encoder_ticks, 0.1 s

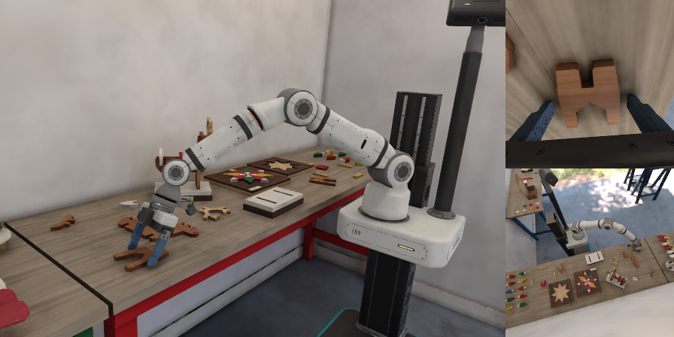R joints 33 57 67 19 32 143, 736 -385 15, 45 -7 -89, 17 99 0, 98. Torso joints 434. Base. Camera 1272 357 490, -77 -58 -26, -61 79 5
2419,2697,2812,2269,2416,3671,98,434,0,0,2048

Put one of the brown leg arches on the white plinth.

2418,2697,2811,2269,2415,3672,58,434,0,0,2048
